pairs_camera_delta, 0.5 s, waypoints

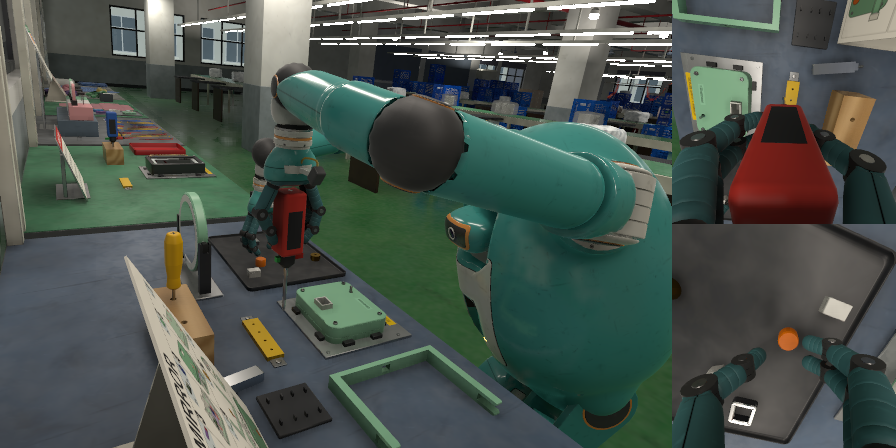R -185 55 1146, -10 94 32, -61 20 -77, 36, tips 0 -27 146, 12 27 147, -12 26 147. L -81 17 760, -9 94 32, -83 11 -55, 36, tips 0 26 146, 12 -27 146, -12 -27 146. Base. Camera 483, 9 -94 -31

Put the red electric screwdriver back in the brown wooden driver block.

R: position x=+0 y=+0 z=+0 grip=-1 thumb thumb_x=+0 thumb_y=+0 thumb_z=+0 index index_x=+0 index_y=+0 index_z=+0 middle middle_x=+0 middle_y=+0 middle_z=+0 | L: position x=-154 y=-11 z=-56 rotation rx=-0.1 ry=+4.1 rz=+1.3 grip=-15 thumb thumb_x=+0 thumb_y=-27 thumb_z=-10 index index_x=+0 index_y=+22 index_z=-6 middle middle_x=+0 middle_y=+21 middle_z=-6
